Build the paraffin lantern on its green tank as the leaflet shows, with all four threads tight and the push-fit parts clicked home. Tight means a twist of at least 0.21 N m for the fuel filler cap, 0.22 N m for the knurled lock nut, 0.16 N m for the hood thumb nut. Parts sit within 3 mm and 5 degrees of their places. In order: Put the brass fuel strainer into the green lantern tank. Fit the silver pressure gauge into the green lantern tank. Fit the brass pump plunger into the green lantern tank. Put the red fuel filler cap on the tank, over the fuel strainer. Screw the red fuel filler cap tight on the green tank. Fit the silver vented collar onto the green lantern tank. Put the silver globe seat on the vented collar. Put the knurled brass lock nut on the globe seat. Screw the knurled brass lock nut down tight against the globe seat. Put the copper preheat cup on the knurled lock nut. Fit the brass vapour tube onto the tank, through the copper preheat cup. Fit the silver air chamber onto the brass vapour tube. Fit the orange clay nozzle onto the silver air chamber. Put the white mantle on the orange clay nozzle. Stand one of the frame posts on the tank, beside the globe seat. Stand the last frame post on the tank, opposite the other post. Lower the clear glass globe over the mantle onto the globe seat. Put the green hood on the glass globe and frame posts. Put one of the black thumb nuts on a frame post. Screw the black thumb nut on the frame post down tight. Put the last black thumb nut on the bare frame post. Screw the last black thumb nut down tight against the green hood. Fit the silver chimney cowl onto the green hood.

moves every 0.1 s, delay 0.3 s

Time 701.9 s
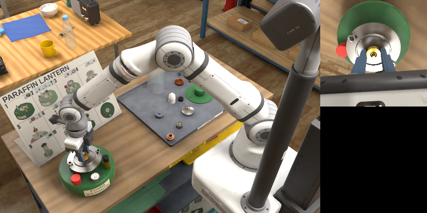C544 R435735435499600500531501595028e512623435

R501506500500523499500
R500505500500546499500
R500505500500556499500
R500506500500557499500
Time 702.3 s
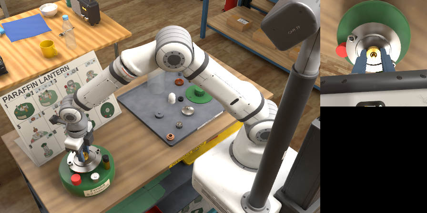C544 R435735435499600500541501591027e512623435

R500506500500557499500
R500506500500557499500
R500506500500557499500
R500506500500557499500
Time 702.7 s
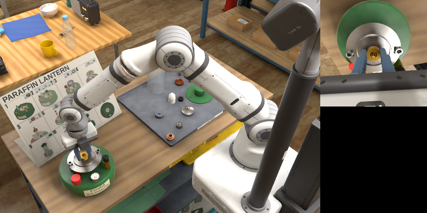C544 R435735435499600500594501533027e512623435

R500506500500557499500
R500506500500557499500
R500506500500558499500
R500506500500558499500
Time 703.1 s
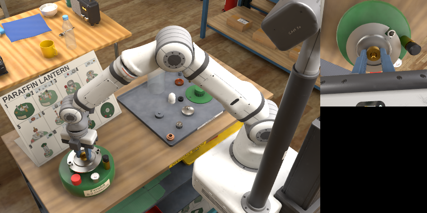C544 R435735435499600500584501445027e512623435

R500506500500557499500
R500506500499557499500
R500506500499557499500
R500506500500557499500
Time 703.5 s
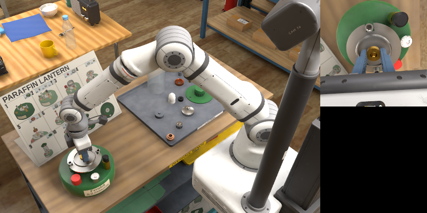C544 R435735435499600500527501404027e512623435

R500506500500557499500
R500506500500558499500
R500506500500558499500
R500506500500557499500
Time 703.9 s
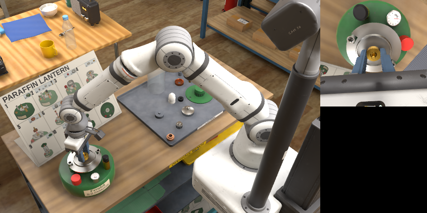C544 R435736435499600500440500420027e511623435

R500506499500557499500
R500506499500557499500
R500506499500557500500
R500506499500557500500
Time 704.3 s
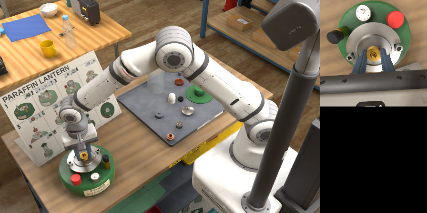C544 R435736435499600500402499480027e511623435

R500506499499558499500
R500506499499558499500
R500506499500557500500
R500506500500553500510
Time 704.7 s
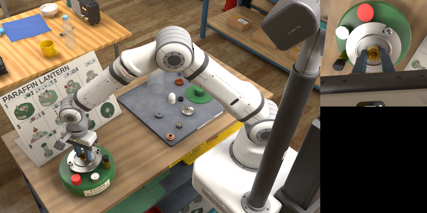C544 R435736435499600500418500558027e511623435

R500506500500535499500
hold
hold
R500501500500496501500
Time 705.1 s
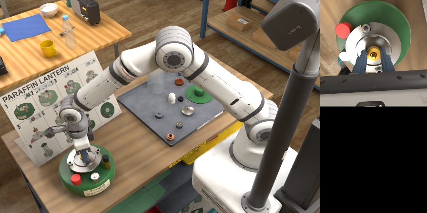C544 R436736435500600500474500597028e511623435

R500501500500477500500
R500500499499456500500
R499500499499445500500
R500501499499443500500
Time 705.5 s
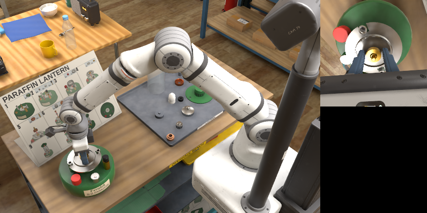C544 R436737435500600500464500593037e511623435

R500501500500443500500
R500501500500443500500
R499501499499443500500
R499501499499442500500
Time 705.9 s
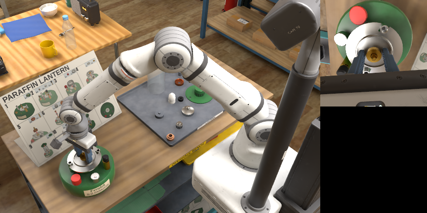C544 R436737435500600500408500539037e511623435

R500501499500442500500
R501501499500443500500
R500500499499443500500
R500500500499442500500
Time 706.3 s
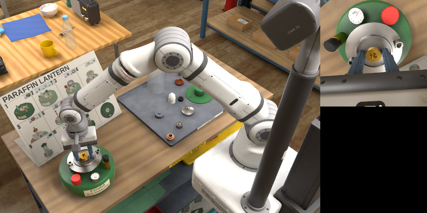C544 R435737435500600500409500458037e511623435

R500501500500442500500
R500501500500443500500
R499501500500443500500
R498501501500443500500
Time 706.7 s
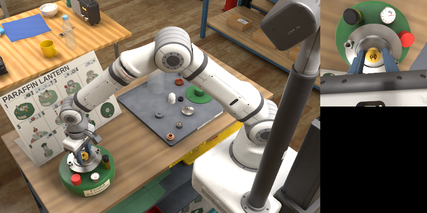C544 R436737434499600500470500405037e511623435

R499501500500442500500
R500500500499442500500
R500500500499443500500
R500501500500443500500
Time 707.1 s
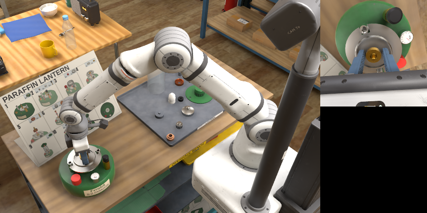C544 R435737435500600500550500413037e511623435

R500501499500443500500
R500501499500443500500
R500501499499443500500
R501501500499442500500
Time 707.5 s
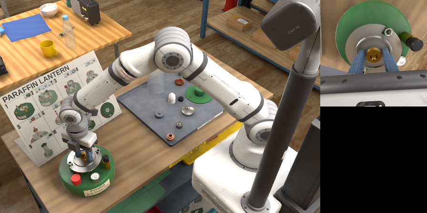C544 R436737435500600500597500478037e511624435

R500501499500442500500
R500501499500443500500
R500501499499443500500
R501501500499446500500
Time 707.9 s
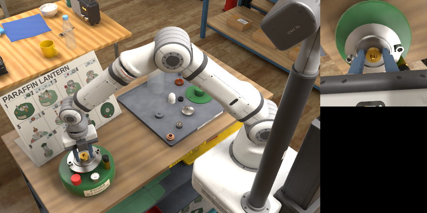C544 R435737435500600500582500557037e511623435

R500501500500465500500
R499501500500486500463
hold
hold
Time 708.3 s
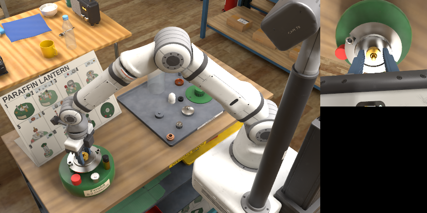C544 R436737435500600500526500597037e511623435

hold
hold
hold
hold
